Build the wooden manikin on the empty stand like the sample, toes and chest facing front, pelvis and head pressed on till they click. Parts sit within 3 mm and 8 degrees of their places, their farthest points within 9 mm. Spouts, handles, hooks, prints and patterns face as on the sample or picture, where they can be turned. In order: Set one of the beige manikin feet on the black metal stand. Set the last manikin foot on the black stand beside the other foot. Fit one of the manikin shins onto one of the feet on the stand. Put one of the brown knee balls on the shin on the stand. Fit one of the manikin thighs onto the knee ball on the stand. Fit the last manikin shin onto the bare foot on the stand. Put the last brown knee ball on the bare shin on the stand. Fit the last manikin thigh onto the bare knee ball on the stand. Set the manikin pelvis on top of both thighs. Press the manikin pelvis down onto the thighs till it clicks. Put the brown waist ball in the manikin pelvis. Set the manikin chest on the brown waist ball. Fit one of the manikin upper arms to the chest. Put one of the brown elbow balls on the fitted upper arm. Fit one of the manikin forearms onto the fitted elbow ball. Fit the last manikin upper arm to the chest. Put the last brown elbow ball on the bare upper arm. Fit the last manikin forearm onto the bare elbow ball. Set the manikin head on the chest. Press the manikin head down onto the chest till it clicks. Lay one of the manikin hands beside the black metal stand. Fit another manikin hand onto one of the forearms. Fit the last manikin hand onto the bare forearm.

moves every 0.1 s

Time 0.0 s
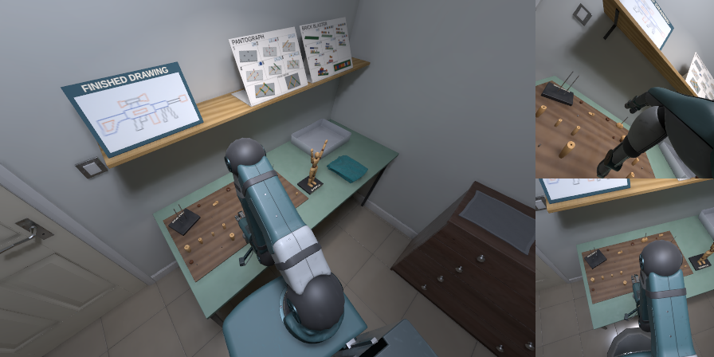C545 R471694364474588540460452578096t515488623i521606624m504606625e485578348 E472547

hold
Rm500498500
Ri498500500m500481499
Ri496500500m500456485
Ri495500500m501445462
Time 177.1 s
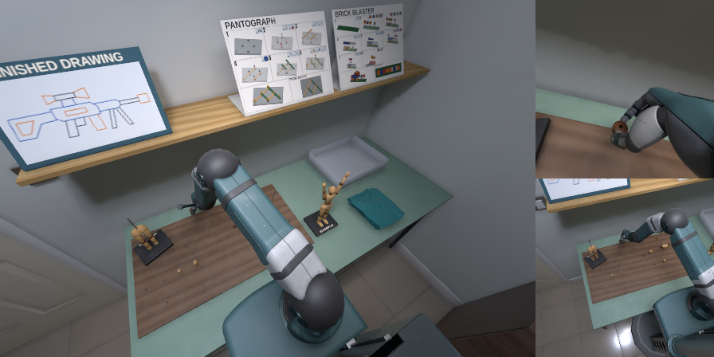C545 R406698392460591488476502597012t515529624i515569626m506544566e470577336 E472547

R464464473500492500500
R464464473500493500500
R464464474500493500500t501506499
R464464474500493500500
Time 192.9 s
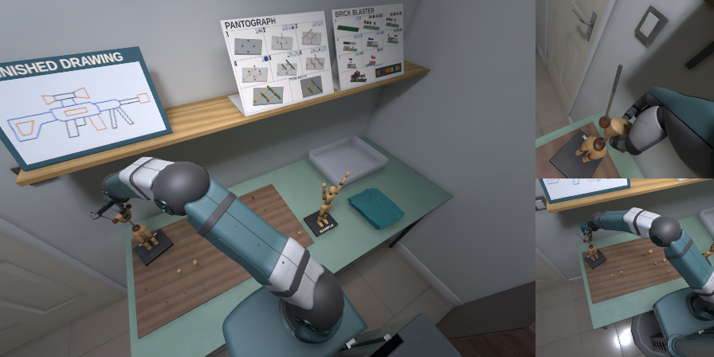C545 R361658359494599492418500558016t515525624i515567625m506545563e460567314 E472547

hold
R501506500500501501500
R501514500499502502500
R501524500499502502500
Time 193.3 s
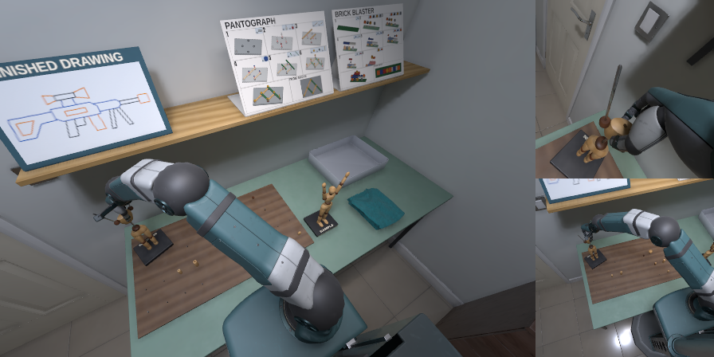C545 R361661359492599491420499559016t515525624i515567625m506545563e460567314 E472547

R501529500t499511498m500500499
R501527500
R500520501
R500511500
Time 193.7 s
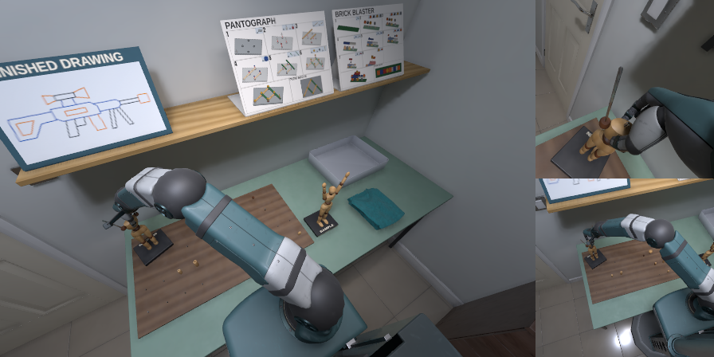C545 R361672360492599491420499560016t514525625i515567625m506545562e457573315 E472547

R500503500
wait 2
Rt501505499i501495499
Rt500499500i500499500
Rt500498500i500502500
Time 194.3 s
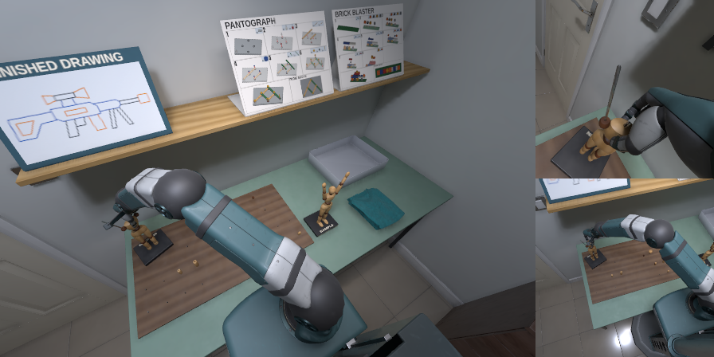C545 R361672360492599491420499560018t514523625i515568625m506545562e457573315 E472547

Rt500496500i500504500
Rt500493500i500508500m500499503
Rt501494500m500499507
Ri500504500m500499508
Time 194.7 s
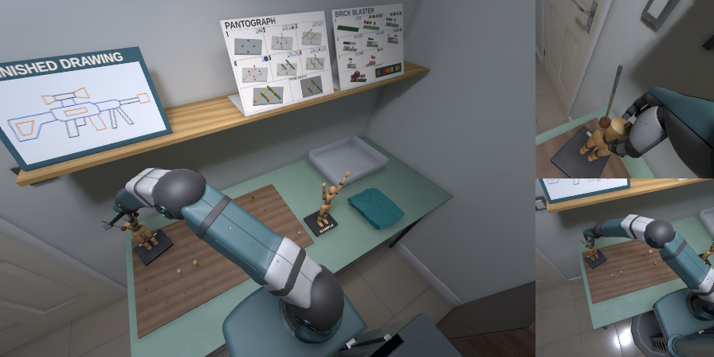C545 R361672359492599491420499560027t514517625i515576625m506544567e457573315 E472547

Rt501499500m500499507
Rm500500505
hold
hold
Rm500500501
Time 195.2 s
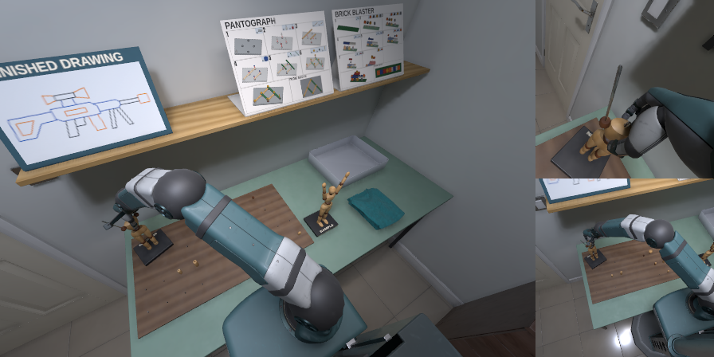C545 R361672359492599491420499560028t515517625i515576625m506544574e457573315 E472547

R501495497
R502487492500499500500
R504480488500498500500
R504475485500498500500
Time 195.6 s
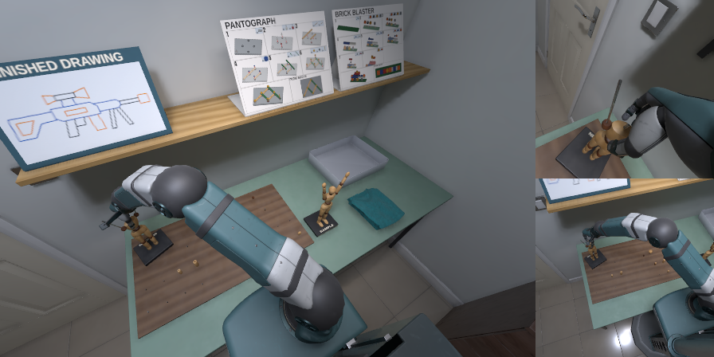C545 R363666356492599491419498558028t515517625i515576625m506543574e459569314 E472547

R509477485
R519483486499501501500
R532492488498504502500
R544501490497507502500
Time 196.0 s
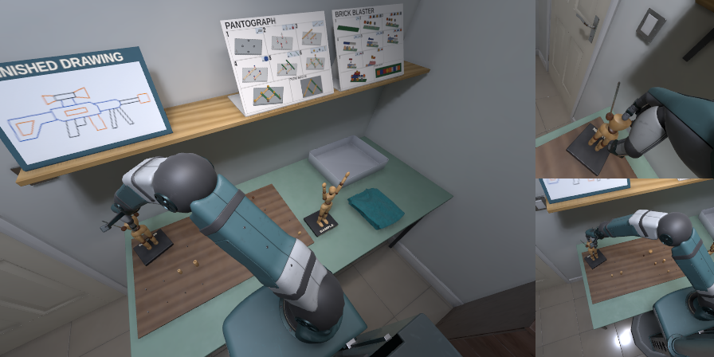C545 R373660350489599490421498561028t515517625i515576625m506543574e465558310 E472547

R549510491496508502500
R550518492496508502500
R547525493497508502500
R543532493497507502500
